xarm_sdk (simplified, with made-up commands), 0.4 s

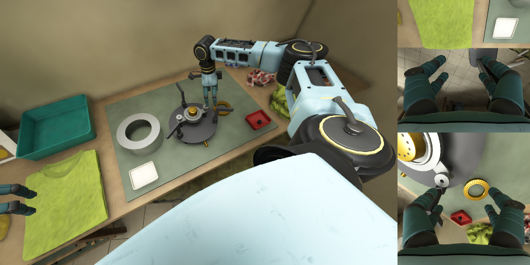R 499 -376 157, -15 -12 -98, 76 -65 -4, 89, tips 18 -54 132, 19 51 132, -19 50 132, -19 -51 132. L 347 295 313, 0 -3 -100, -11 -99 3, 62, tips 19 39 131, 19 -39 131, -19 -39 131, -19 39 131. Base. Head -34 59. Camera 110 -37 664, 43 -29 -86, -56 -83 0
right.set_servo_cartesian([499.2, -376.0, 157.4, -177.8, 10.8, 49.7])
right.set_gripper_position(679)
right.move_thumb(18.1, -54.0, 132.0)
right.move_index(18.6, 51.5, 132.2)
right.move_middle(-18.6, 50.5, 132.4)
right.move_ring(-18.6, -50.7, 132.0)
left.set_servo_cartesian([346.6, 294.7, 313.0, 178.5, -0.2, -6.4])
left.set_gripper_position(470)
left.move_thumb(18.6, 39.0, 131.2)
left.move_index(18.6, -38.9, 131.1)
left.move_middle(-18.6, -38.6, 131.2)
left.move_ring(-18.6, 38.6, 131.3)
base.move(0.0, 0.0, 0.0)
head.move(-33.9, 59.0)

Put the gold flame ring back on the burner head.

right.set_servo_cartesian([487.5, -453.9, 91.7, -180.0, 0.0, 83.0])
right.set_gripper_position(807)
right.move_thumb(18.2, -61.1, 131.3)
right.move_index(18.6, 61.3, 131.2)
right.move_middle(-18.6, 60.4, 131.2)
right.move_ring(-18.6, -60.7, 130.9)
left.set_servo_cartesian([345.8, 293.0, 313.7, 178.5, -0.2, -6.4])
left.set_gripper_position(472)
left.move_thumb(18.6, 39.2, 131.2)
left.move_index(18.6, -38.4, 131.2)
left.move_middle(-18.6, -38.4, 131.2)
left.move_ring(-18.6, 38.9, 131.3)
